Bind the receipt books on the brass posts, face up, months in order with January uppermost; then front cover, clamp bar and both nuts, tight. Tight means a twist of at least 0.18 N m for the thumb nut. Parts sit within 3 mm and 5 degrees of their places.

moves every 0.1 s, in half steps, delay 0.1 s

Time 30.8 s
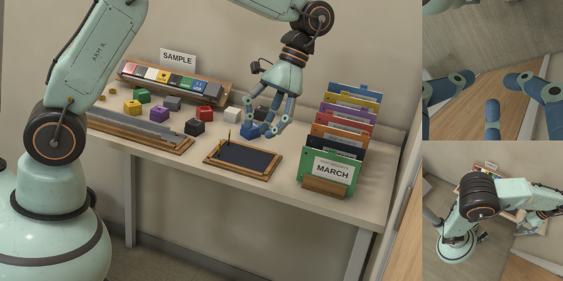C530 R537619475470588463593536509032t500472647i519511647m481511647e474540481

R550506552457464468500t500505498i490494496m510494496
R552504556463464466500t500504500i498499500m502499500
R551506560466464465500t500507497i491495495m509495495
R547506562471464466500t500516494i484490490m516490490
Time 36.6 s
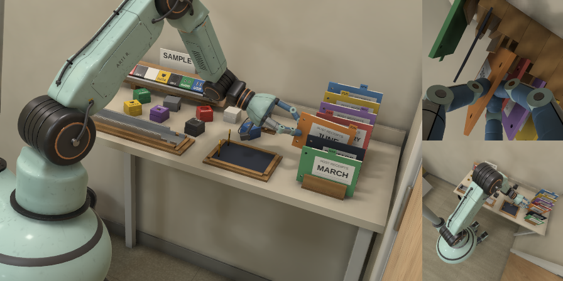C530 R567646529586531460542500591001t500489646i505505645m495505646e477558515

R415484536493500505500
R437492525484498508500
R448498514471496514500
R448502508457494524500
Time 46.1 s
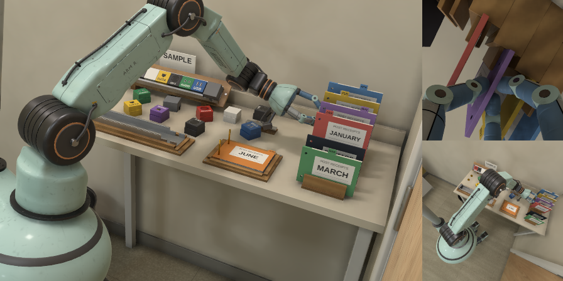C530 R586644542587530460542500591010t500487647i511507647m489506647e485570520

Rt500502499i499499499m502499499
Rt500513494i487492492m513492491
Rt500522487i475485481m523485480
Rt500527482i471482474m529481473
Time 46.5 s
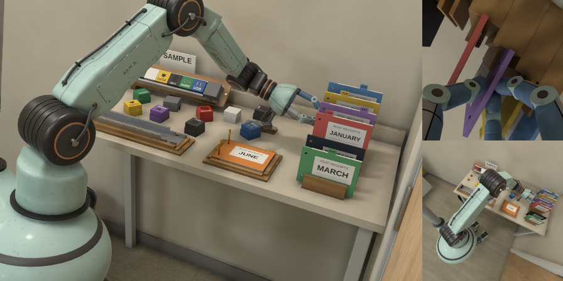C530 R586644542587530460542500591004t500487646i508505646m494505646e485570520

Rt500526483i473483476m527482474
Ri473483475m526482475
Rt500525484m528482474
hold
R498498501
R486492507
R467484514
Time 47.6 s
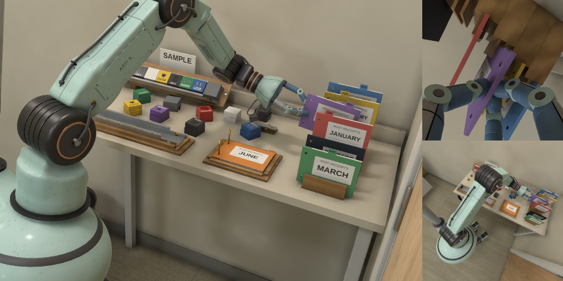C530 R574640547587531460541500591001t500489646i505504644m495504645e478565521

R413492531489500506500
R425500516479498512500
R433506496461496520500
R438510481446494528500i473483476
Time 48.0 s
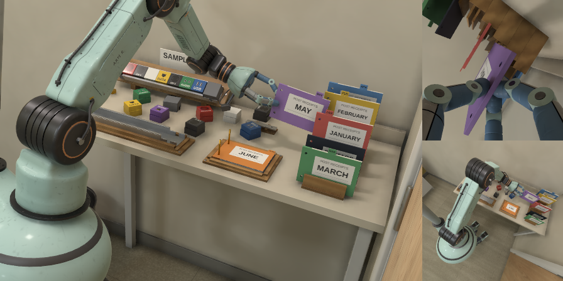C530 R554638554586531459540509591001t500489646i505504644m495504645e469561524

R446514474441494531500
R454516472443494531500
R453516470443492531500
R453516470443492531500
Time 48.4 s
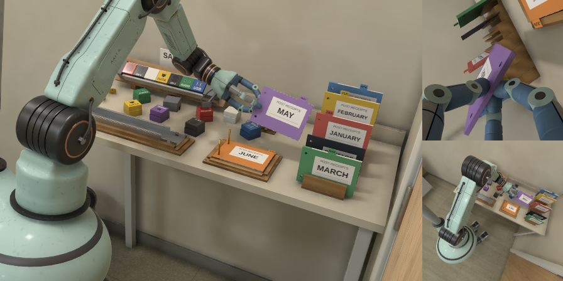C530 R542641549581531451528553580001t500489646i505504644m495504645e466560525

R456516471443494531500
R456516471443494531500
R454516472443494531500
R454516472442492529500
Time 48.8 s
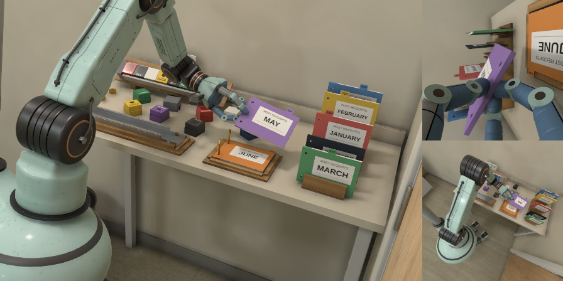C530 R532644542578527443507586551001t500489646i505504644m495505645e464560527

R459520474450494526500
R463524479459496523500
R471530489473498514500
R478536497486498507500
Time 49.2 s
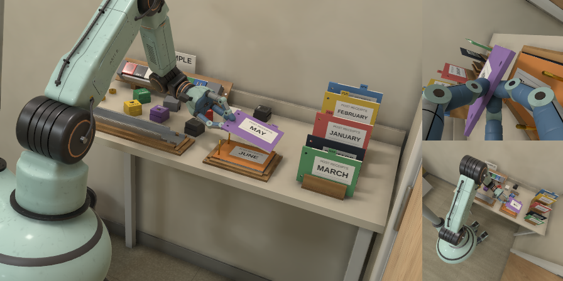C530 R523648537576520438487598515001t500489646i505504644m495505645e462563530

R486532503
R491522503
R496514501
R498506501
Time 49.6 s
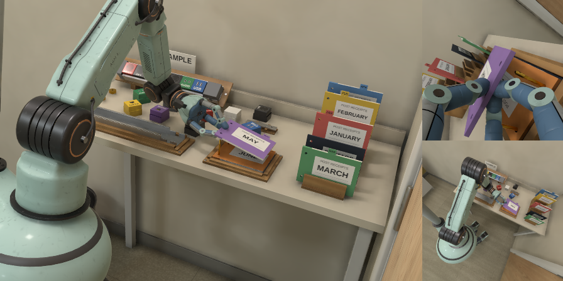C530 R519654536576518438483598509001t500489646i505504644m495505645e461568534

hold
hold
hold
R502504499
R504506501502498499500
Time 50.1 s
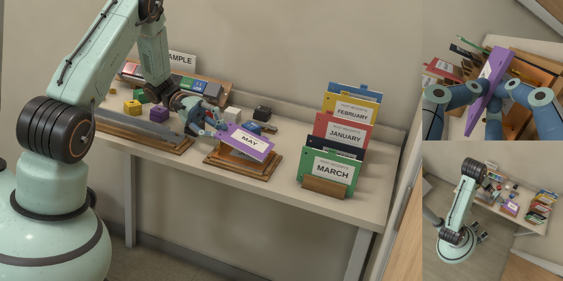C530 R519655537576519438483598509001t500489646i505504644m495505645e461568534

R504508501
R502508499
R500508500500498500500
R498510501
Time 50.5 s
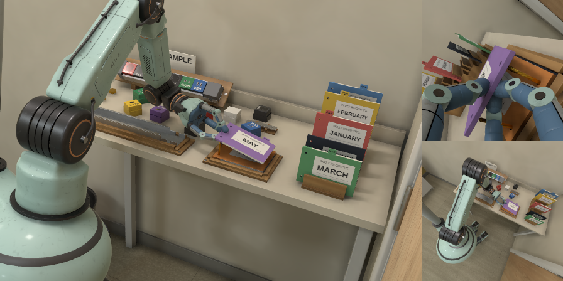C530 R520657536576519438483598510001t500489646i505504644m495505645e462569535

R498512501
R500512500
R502514499501500502500
R499514498
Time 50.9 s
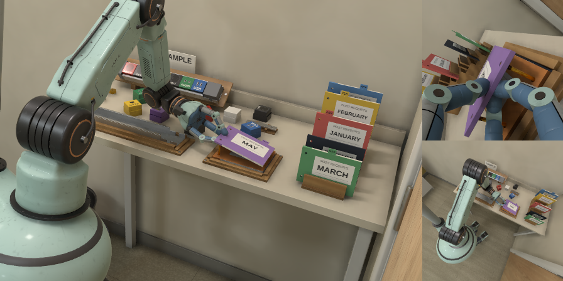C530 R520659537577519439483598510001t500489646i505504644m495505645e462571536

hold
R502502499
hold
hold
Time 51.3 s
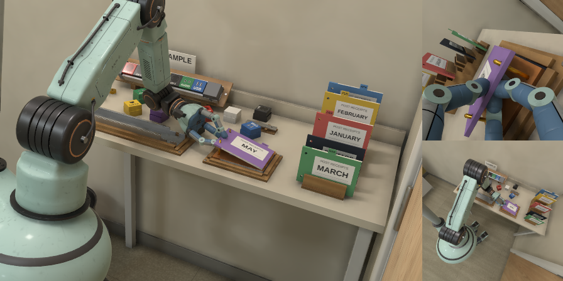C530 R520661536577520439482598510001t500489645i505504644m495505645e462572536

Rt500519489i479487483m522486482
R500500500t500507497i492495495m508495495
Rt500499500i501500500m499500500
Rt500497500i502501500m498501500
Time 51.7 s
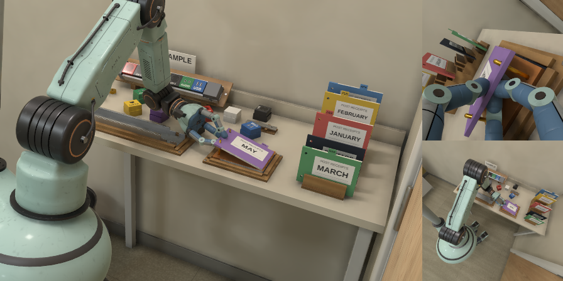C530 R520661537577520439482598510002t500488646i506505644m495505645e462572536

hold
hold
R500502500503500501500t500497500i502501500m497501500
R495504504508498506500
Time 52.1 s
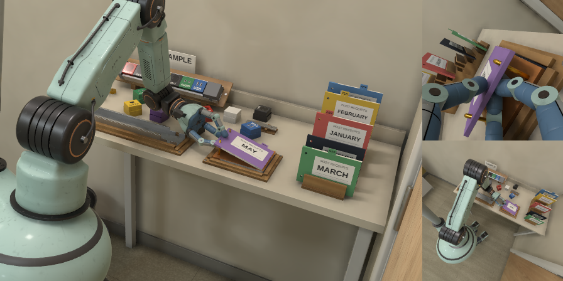C530 R520661537577520439482598510007t500485646i508506645m493506645e462572536

R489508506514496510500t500499500i502501500m497501500
R489510504515496514500t500502500m499500500
R492510503514494516500
R496512501513494519500
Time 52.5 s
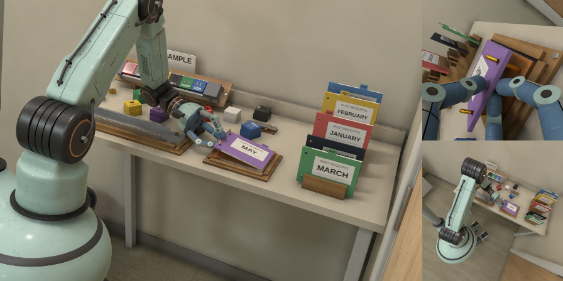C530 R518663537576530443476595518011t500484646i510507645m490508646e461568534

R496510501513494519500
R489506504510494516500
R483502506508494512500
R489498506505496507500
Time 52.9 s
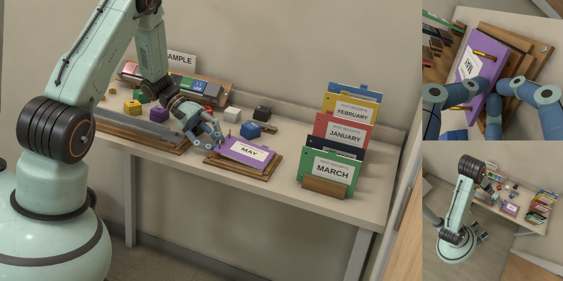C530 R516666538574544450463590524011t500485646i510507645m490508646e460562530

R496498501t500499500i502501500m497501500
Rt500498500i504501501m496502500
Rm495501501
R500496500t500498501i503501502
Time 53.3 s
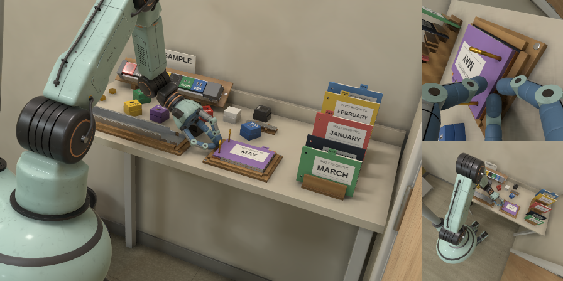C530 R515666539574548452460588526014t500484646i512508645m488508645e459560528

R498476501504502499500i502501501m498500501
R497452503507502495500
R498424507512504492500
R508410512517508488500i501500500
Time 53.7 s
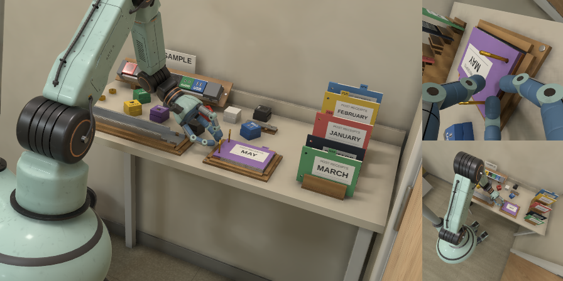C530 R515660539574548453461588528019t500482647i515509646m485509646e458556525

R541426520529514479500
R574446529541518471500
R595462534547520466500
R604466537553522464500
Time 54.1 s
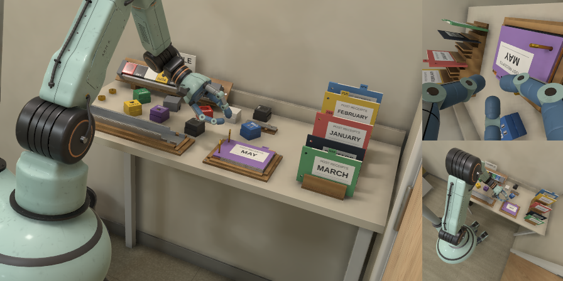C530 R523645543577546455478584549019t500482647i515509646m485509647e458550518

R604470537553522464500
R604472537551520463500
R605472539551520463500
R608470540552520462500
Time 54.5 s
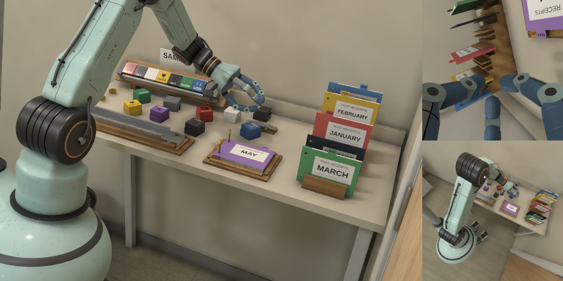C530 R545638551581542459509561579019t500482647i515509646m485509647e465554519

R604474537551520463500
R603480534547518466500
R599492529541514471500
R589504524532512476500
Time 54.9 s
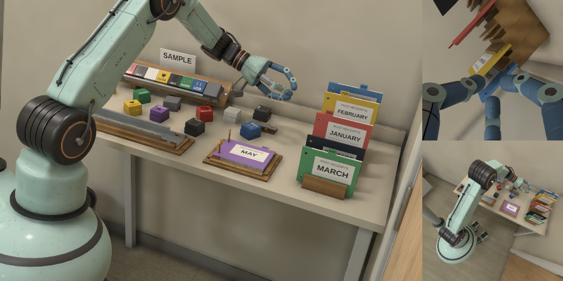C530 R568631559585535460534522591019t500482647i516509646m485509647e474564524

R569512516522508484500
R550512510513504489500
R525508506506500494500
hold
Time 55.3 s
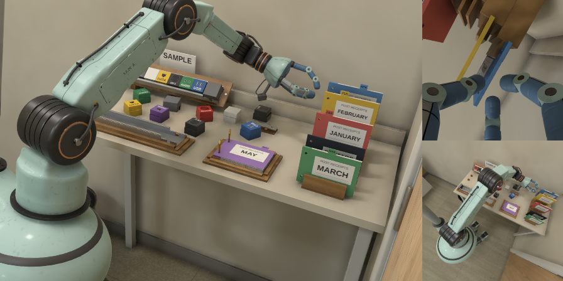C530 R584632563586531459542501591019t500482647i516509646m485509647e482576527

hold
hold
R509504497
R520508491
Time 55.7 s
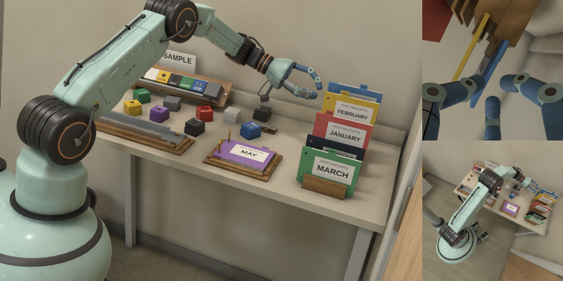C530 R585633563586531460542500591019t500482647i516509646m485509647e482576527

R531512485
R536516483
R533514484
R524508489
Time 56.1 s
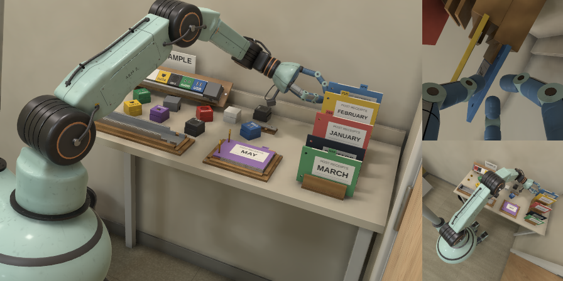C530 R591635561586531460542500591019t500482647i516509646m485509647e485579526

R511504496
hold
hold
Rt500506500i496498500m504497500
hold
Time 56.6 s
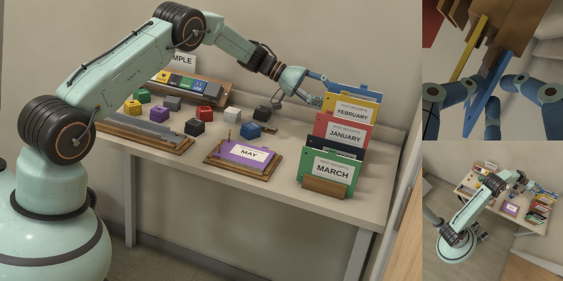C530 R594636559586531460542500591019t500482647i516509646m485509647e487581526

Rt500506500i496498500m505497500
Rt500502500i496498500m505497500
Rt500501499i496498500m505497499
Ri496497500m506496499
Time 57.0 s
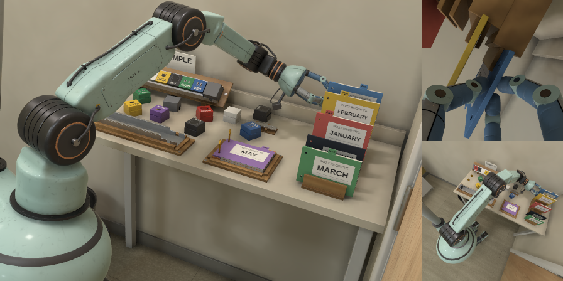C530 R594636559586531460542500591010t500487648i511507647m489507647e487581526

Ri500499500m506496499
Rt500508497i494496496m507495496
Rt500519490i482489486m517489486
Rt500527483i472483476m527483475
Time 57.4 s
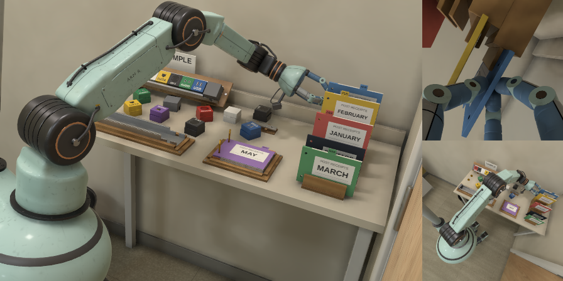C530 R594636559586531460542500591005t500486647i509505647m494505647e487581526

Rt500528481i472482475m528481473
Rt500527482i472483475m527481474
R500500500
Rt500526483m526481475
hold
R498498501
R486492507
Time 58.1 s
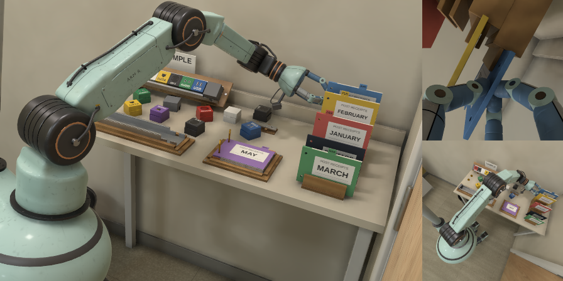C530 R594636559586531460542500591001t500489646i506505644m496505645e487581526

R467484514
R440478528
R416476538
R403482545m528482473
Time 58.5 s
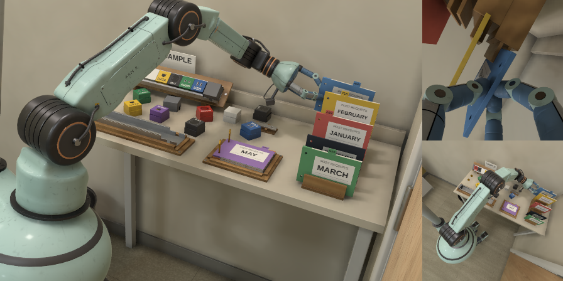C530 R587633562587531460542500591001t500489646i505505644m495505645e483577527

R399486544498500501500
R406494527487500507500
R415504505475498513500
R428514477461496522500
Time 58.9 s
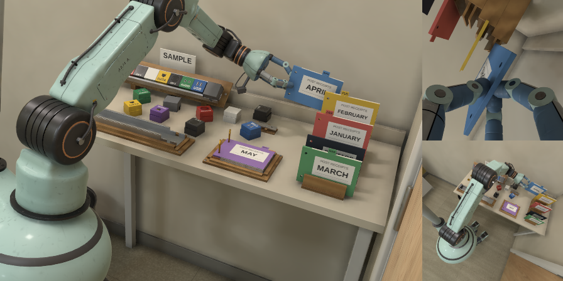C530 R566630571586531460541504591001t500489646i505505644m496505645e473571530

R436522457448494527500
R441526447442494529500
R441528447441494531500
R445526445443494531500
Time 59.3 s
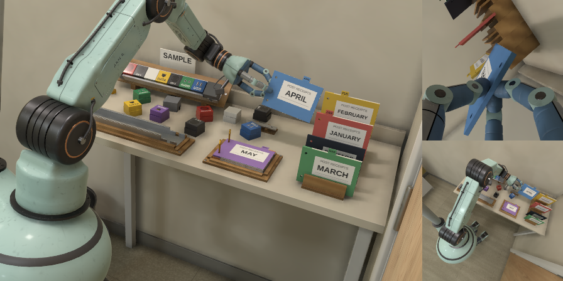C530 R551635563583531453532542585001t500489646i505505644m496505645e468565529

R444528443441494531500
R443528446441494531500
R443528446443494531500
R442528444441494531500
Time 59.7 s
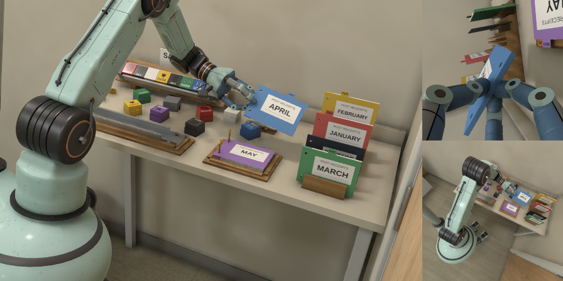C530 R538640551579527445514579559001t500489646i505505644m496505645e465563528

R445528445442494529500
R449530450450494526500
R454532461459496523500
R464536477471498514500
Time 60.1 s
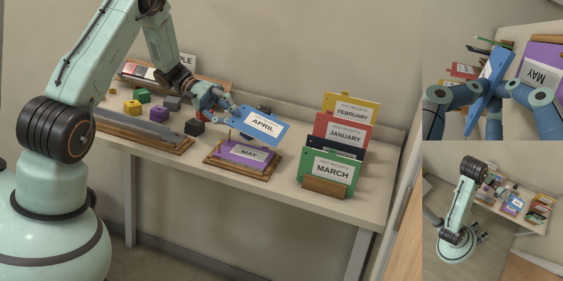C530 R526646539577520440492597523001t500489646i505505644m496505645e462563529

R476540492486500507500
R485534501494500502500
R491524503
R496512501
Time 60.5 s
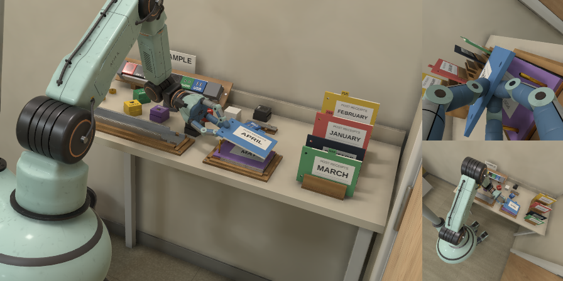C530 R520654536577517438485598508001t500489646i505505644m496505645e462568534

R500506500
R500502500
hold
hold
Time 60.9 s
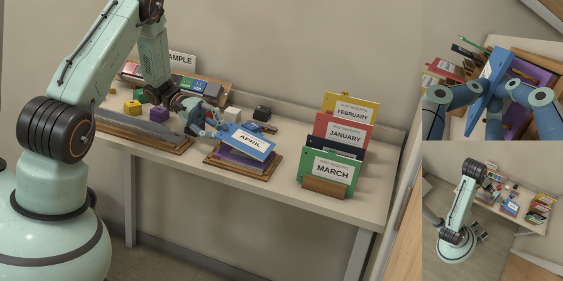C530 R520655537576517438485598508001t500489646i505505644m496505645e462569535

hold
R502502499501498502500
R501506497
R499508498500498500500
R500508500
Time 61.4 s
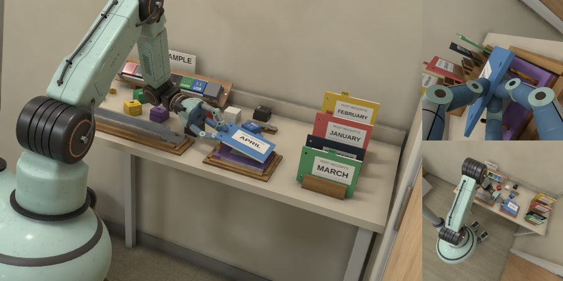C530 R520656536577518439484598509001t500489646i505505644m496505645e462569535

R501508502
R500508500
R500510500503500503500
R500512500505500507500
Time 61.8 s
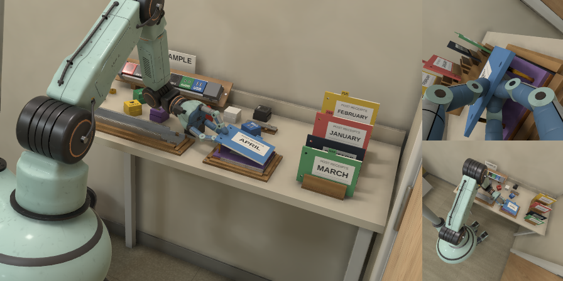C530 R520658536577518439484598509001t500489646i505505644m496505645e462570536

R500512500508500512500
R500510500510500516500
R502506499507500513500
hold
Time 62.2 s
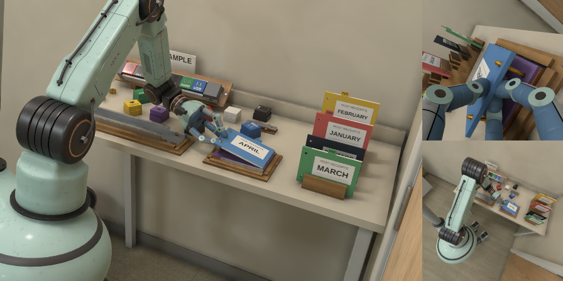C530 R520661536575528440475596514001t500489646i505505644m496505645e462568534

R500500500
hold
Rt500520488i479486483m522485481
Rt500507497i492495495m508494495
Rt500499500i501500500m499500500
Rt500497500i503501500m498501500
Rt500497499m498501499
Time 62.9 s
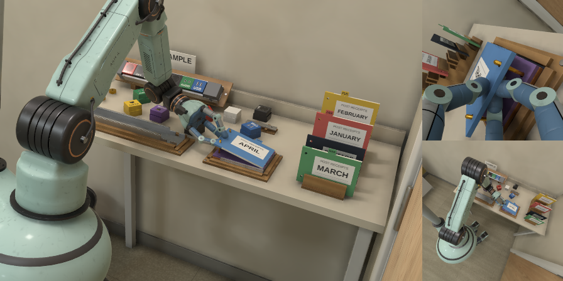C530 R519661536575529440474595515005t500487646i507506645m494506646e462567533

hold
Rt500499500
Rm499500500
R498502501502500499500t500498500i504502500m494502500
R493506505510498503500t500498500i505502501m493502501
R487510507516498509500i505502501
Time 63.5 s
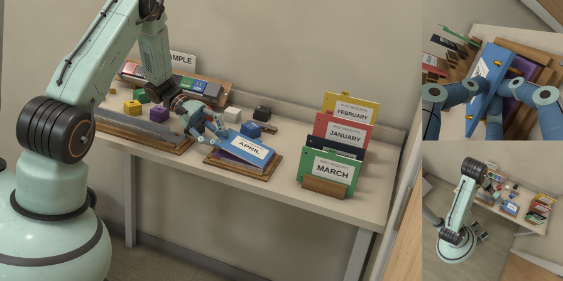C530 R520661536575530441474595515010t500485646i509507645m491508645e462567533

R487510505515496514500t500499501i504501502m496501501
R491510503514494514500t500499501i503500501
R489506504511494513500
R484502508508494512500
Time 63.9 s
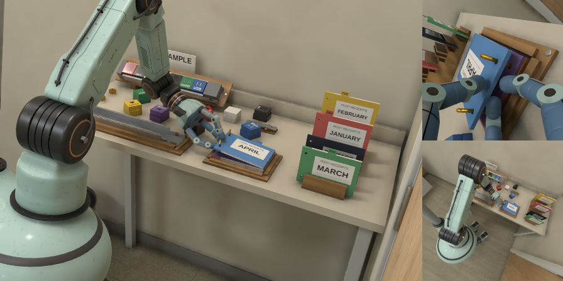C530 R517664538573542447466591524019t500483647i514509646m485509646e460562530

R487500505505496509500
hold
hold
hold
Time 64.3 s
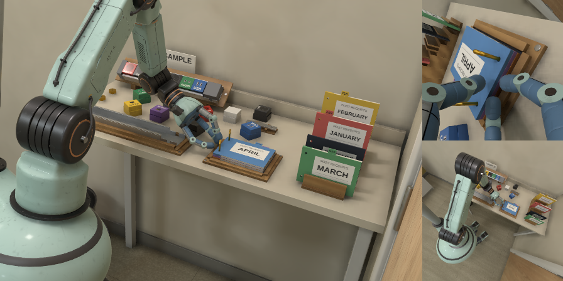C530 R515664539572549451460587527020t500482647i515509646m485510646e459559527

R499476503502502499500
R497448503507504495500
R499428498514508493500
R508422493521512488500
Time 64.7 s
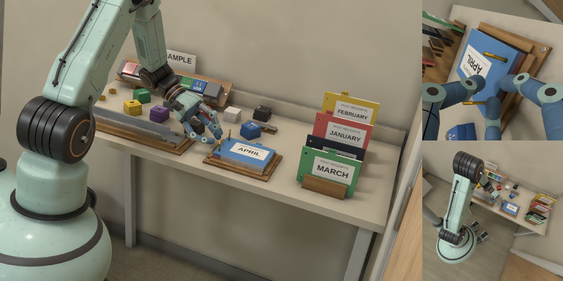C530 R514659539572549451461587530020t500482647i515509646m485510646e458555524

R533438480534520482500
R558462467546528475500
R572480458552530473500
R578486456554530472500
